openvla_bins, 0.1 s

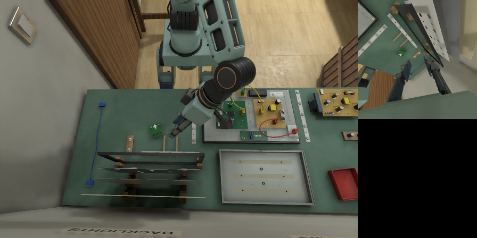R -11 26 619, -46 43 77, -35 71 -61, 44. Base. Camera 880, -5 -36 -93

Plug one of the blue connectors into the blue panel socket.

112 131 127 117 133 138 81 128 128 128
